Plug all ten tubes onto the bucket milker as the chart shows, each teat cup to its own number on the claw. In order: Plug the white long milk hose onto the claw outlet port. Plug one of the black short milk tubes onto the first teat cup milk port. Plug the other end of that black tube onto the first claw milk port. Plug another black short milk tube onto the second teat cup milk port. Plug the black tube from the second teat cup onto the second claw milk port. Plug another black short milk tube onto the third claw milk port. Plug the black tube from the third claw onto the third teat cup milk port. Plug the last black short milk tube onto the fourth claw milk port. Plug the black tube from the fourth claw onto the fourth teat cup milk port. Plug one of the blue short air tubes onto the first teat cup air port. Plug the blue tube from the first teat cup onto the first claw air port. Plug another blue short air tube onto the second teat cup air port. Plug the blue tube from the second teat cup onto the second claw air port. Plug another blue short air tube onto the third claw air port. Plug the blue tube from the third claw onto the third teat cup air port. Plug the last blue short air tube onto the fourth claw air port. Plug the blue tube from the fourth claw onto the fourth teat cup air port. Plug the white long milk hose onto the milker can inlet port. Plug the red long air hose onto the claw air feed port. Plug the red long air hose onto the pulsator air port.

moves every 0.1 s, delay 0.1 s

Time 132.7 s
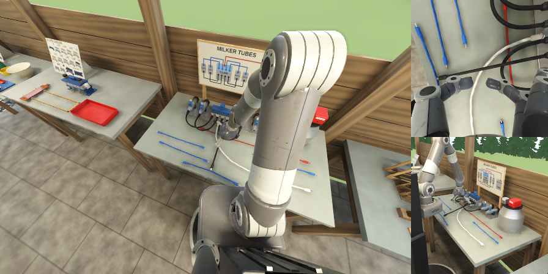C556 R522686365481597512564503577025t500475658i530622659m500523660r470623658e536534306 E502556

R490501480492526494500
R490501481493526494500
R491501482494526494500
R491502481495526494500
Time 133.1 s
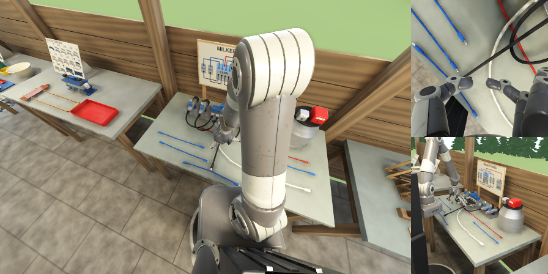C556 R519686357492599507589504545025t500475658i530622659m500523660r470623658e522533301 E502556

R489509477494529493500
R487517472494532492500
R486527471495529493500
R487536472495523496500
